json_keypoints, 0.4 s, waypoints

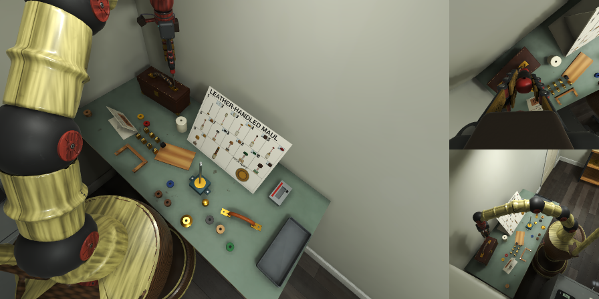R 767 38 296, 3 -1 -100, -88 -47 -2, 31. Base. Camera 54 -276 886, 50 0 -87, 20 -97 12
{"arm": {"points": [764.1, 38.7, 415.9, 789.5, 49.5, 296.4, 744.8, 25.5, 295.5]}, "base": [0.0, 0.0, 0.000]}

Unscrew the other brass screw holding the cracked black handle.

{"arm": {"points": [762.7, 40.2, 414.2, 767.9, 59.2, 294.0, 762.3, 18.1, 294.4]}, "base": [0.3, 0.1, 0.000]}
